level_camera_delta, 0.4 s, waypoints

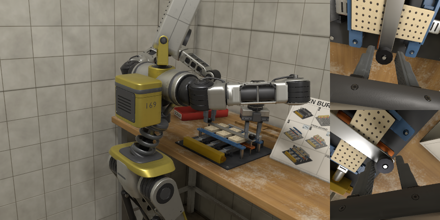R 387 509 1325, 0 100 0, 100 0 -2, 37. L 232 509 1529, 0 100 0, -81 0 -58, 37. Base. Camera 602, 1 29 96, 100 -3 0

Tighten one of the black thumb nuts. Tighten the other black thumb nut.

R501500500500501500463 L501499501500500500463 B500500500
